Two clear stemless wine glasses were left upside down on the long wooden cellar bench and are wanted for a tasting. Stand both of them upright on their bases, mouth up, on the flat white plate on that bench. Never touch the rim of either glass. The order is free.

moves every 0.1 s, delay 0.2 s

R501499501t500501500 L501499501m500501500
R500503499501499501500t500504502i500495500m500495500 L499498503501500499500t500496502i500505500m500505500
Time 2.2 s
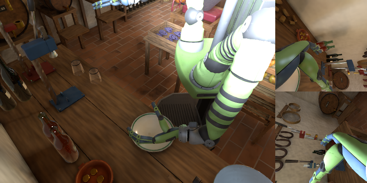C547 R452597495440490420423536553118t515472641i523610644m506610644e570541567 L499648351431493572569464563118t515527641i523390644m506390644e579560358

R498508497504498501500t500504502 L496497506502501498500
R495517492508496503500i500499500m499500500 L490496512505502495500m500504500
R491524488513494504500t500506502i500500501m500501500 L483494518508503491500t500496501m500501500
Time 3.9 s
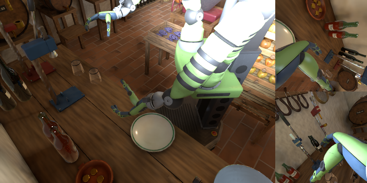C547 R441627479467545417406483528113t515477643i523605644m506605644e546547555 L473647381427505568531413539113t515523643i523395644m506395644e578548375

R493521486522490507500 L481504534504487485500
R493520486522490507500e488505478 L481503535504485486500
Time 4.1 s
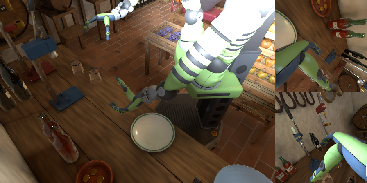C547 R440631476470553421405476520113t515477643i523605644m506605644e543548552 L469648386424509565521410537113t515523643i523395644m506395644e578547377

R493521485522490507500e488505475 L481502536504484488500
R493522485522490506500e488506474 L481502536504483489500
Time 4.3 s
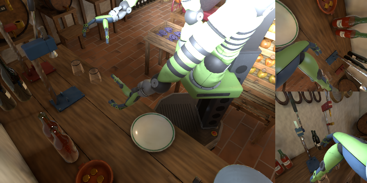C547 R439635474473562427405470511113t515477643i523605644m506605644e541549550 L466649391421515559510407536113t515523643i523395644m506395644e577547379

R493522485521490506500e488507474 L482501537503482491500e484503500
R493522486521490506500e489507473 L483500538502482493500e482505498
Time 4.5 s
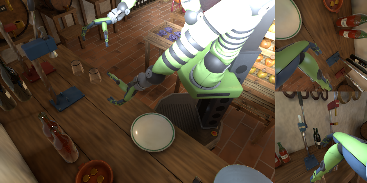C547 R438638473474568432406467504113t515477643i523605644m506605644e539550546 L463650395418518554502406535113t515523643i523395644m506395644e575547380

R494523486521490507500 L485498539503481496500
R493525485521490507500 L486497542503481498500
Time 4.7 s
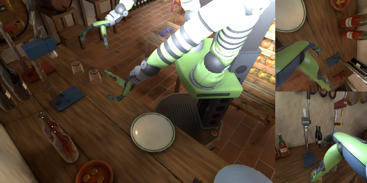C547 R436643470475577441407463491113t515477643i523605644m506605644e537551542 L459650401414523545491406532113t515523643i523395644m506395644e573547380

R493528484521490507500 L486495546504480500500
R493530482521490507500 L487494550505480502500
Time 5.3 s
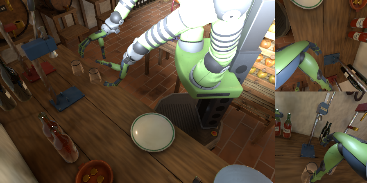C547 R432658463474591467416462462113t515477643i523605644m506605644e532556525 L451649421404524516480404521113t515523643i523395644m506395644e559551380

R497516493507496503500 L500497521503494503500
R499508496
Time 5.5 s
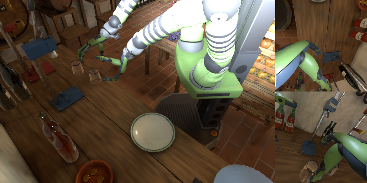C547 R431664461473593476419464454113t515477643i523605644m506605644e530559519 L450648428402521508481403516113t515523643i523395644m506395644e554552382

L501498505
hold
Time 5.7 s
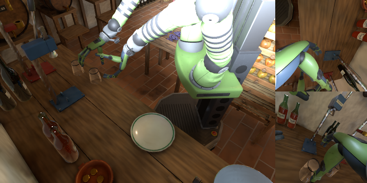C547 R430667460472594480421465449113t515477643i523605644m506605644e529561515 L450648432402519504482402513113t515523643i523395644m506395644e550553383

hold
hold
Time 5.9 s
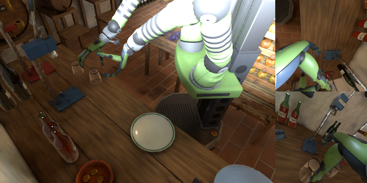C547 R430668459471594481422465449113t515477643i523605644m506605644e529561514 L450647433402518503483402512113t515523643i523395644m506395644e550554383

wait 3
R502498502 L502498501
hold
hold
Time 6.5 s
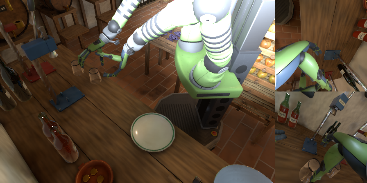C547 R430668459471594481422465449113t515477643i523605644m506605644e529561514 L450647433402518504483402512113t515523643i523395644m506395644e550554383

R501499501
hold
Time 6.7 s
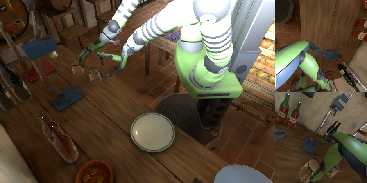C547 R430668459471594481422465449113t515477643i523605644m506605644e529561514 L450647433402518504483402512113t515523643i523395644m506395644e550554383

hold
R500503502t500505500i500495500m500495500
R500507503501501500500
R500516504t500505500i500495500m500495500
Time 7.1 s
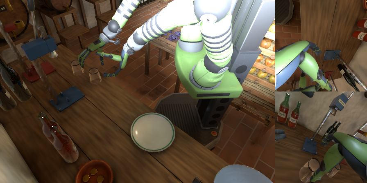C547 R430668459471594481422465449113t515477643i523605644m506605644e529561514 L450647433402518504483402512113t515523643i523395644m506395644e550553383

R500524504t500505501i500495500m500495500
R500531504t500505502i500495500m500495500e489517482
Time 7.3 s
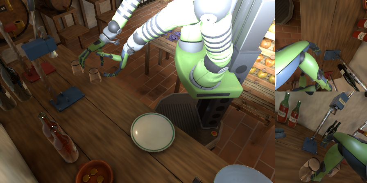C547 R429669460471594481421465449104t515481643i523601644m506600644e528561514 L450647433402518504483402512113t515523643i523395644m506395644e550553383

R500534503500501500500t500504500i500495500m500495500e488519480
R501533502t499501502i500495500m500495500
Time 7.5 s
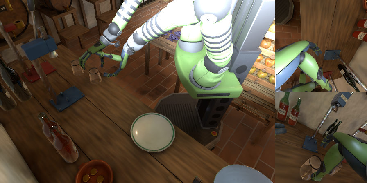C547 R429674460471594482421466449099t515484643i523598644m506598644e527563512 L450647433402518504483402512113t515523643i523395644m506395644e550553383

R501529501i500495500m500495500
R501522501t500501500i500495500m500495500
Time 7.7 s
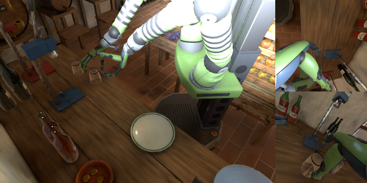C547 R429679461471594482421466449093t516487644i523595644m506595644e526566509 L450647433402518504483402512113t515523643i523395644m506395644e550553383

R501515501t500499499i500495500m500495500
Rt500500498i500495500m500495500
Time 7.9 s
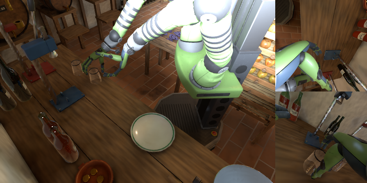C547 R429684461471594482421466449092t515485645i523592644m506591644e524569506 L450647433402518504483402512113t515523643i523395644m506395644e550553383

Rt500501501i500495500m500495500
Rt500507499i500495500m500495500
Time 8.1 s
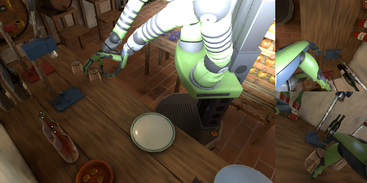C547 R429687461471594482421466450089t515485644i523589644m506588644e523571505 L450647433402518504483402512113t515523643i523395644m506395644e550553383

Ri500495500m500495500
Ri500495500m500495500
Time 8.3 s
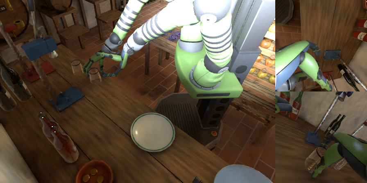C547 R429687461471594482421466450085t515486645i523585644m506585644e522571504 L450647433402518504483402512113t515523643i523395644m506395644e550553383

Rt500503500i500495500m500495500
Rt500504501i500495500m500495500
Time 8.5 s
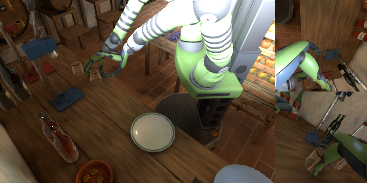C547 R429687461471594482421466450077t515490643i523582644m506582644e522571504 L450647433402518504483402512113t515523643i523395644m506395644e550553383

Rt500504501i501500500m501500500
Rt500499500i500501500
Rt500504501i500496499m500497499
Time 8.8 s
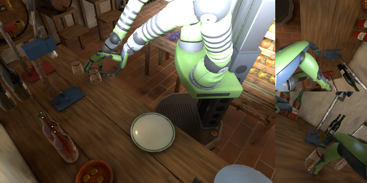C547 R429687461471594482421466450071t515492644i523579644m506579644e522571504 L450647433402518504483402512113t515523643i523395644m506395644e550553383

Rt500510503i499490499m500493499
Rt501517504i499487498m500492498
hold
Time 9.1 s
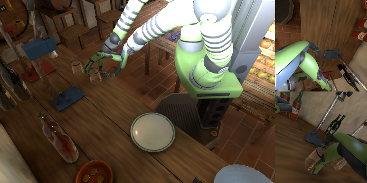C547 R429687461471594482421466450070t515493644i523578644m506579644e522571504 L450647433402518504483402512113t515523643i523395644m506395644e550553383

hold
R501492501
R501484500499500500500
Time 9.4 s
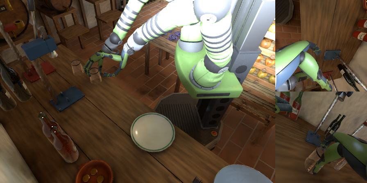C547 R429687461471594482421466450066t515496645i523577644m506578644e522571504 L450647433402518504483402512113t515523643i523395644m506395644e550553383

R500474500494501497500
R500468500488502495500
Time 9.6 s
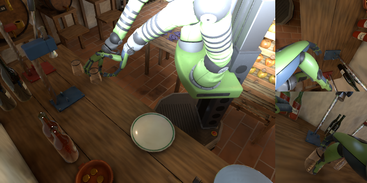C547 R429687461471594482421466450066t515496645i523577644m506578644e522571505 L450647433402518504483402512113t515523643i523395644m506395644e550553383

R499468500483502492500
R499470499480502491500
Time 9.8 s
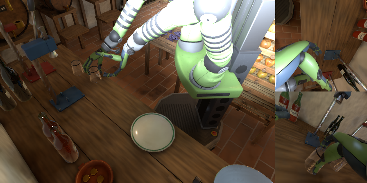C547 R429683461472594479420466451066t515497645i523577644m506578644e523569507 L450647433402518504483402512113t515523643i523395644m506395644e550553383

R499475499479502490500
R499477498478503490500e485505548
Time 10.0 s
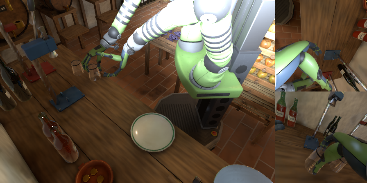C547 R429677460476593471418465456066t515497645i523577644m506578644e522567515 L450647433402518504483402512113t515523643i523395644m506395644e550553383

R499479497477503490500t500512502e486508543
R500481496477502490500
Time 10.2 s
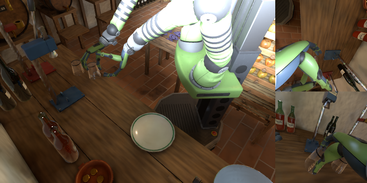C547 R429673459481590460415464461066t515497645i523577644m506578644e520566524 L450647433402518504483402512113t515523643i523395644m506395644e550553383

R500483496477502490500
R500485495478502490500
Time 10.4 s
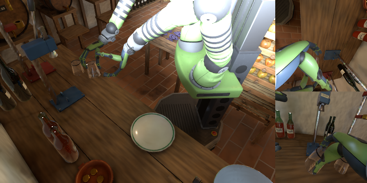C547 R429670458485585449412465467066t515496645i523577644m506578644e518567531 L450647433402518504483402512113t515523643i523395644m506395644e550553383

R500486494478502490500
R500487493478502490500
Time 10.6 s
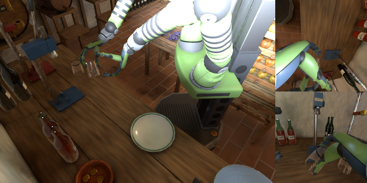C547 R429667456489579439410466472066t514496645i523577644m506578644e516569537 L450647433402518504483402512113t515523643i523395644m506395644e550553383

R500488493478503490500
R500488493478503490500
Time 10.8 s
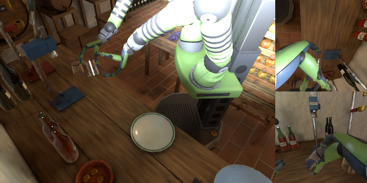C547 R429664455492571430408468478066t514496645i523577644m506578644e514571542 L450647433402518504483402512113t515523643i523395644m506395644e550553383

R501488491478503490500
R501489491478502490500e488519511
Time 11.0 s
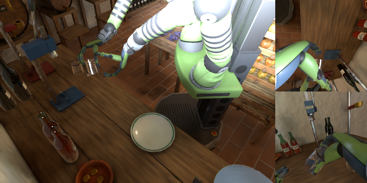C547 R429662453495562422406471483066t514496645i523577644m506578644e512574546 L450647433402518504483402512113t515523643i523395644m506395644e550553383

R501489490478502491500
R500489490478503491500
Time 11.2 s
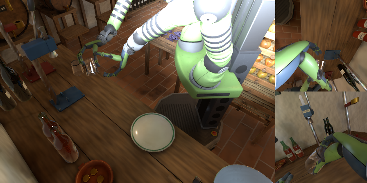C547 R429660451497552415404475488066t514496645i523577644m506578644e510577549 L450647433402518504483402512113t515523643i523395644m506395644e550553383

R501488488478503490500
R501488488478503490500
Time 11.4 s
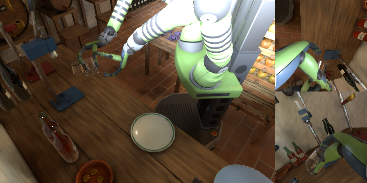C547 R429658449498542409403478492066t514496645i523577644m506578644e508580550 L450647433402518504483402512113t515523643i523395644m506395644e550553383

R502487487478502490500
R501486487478502491500
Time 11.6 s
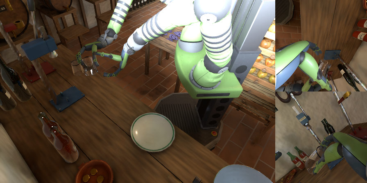C547 R429655447499530405401483496066t514496645i523577644m506578644e506582551 L450647433402518504483402512113t515523643i523395644m506395644e550553383

R502484487479502491500
R501484488482502492500
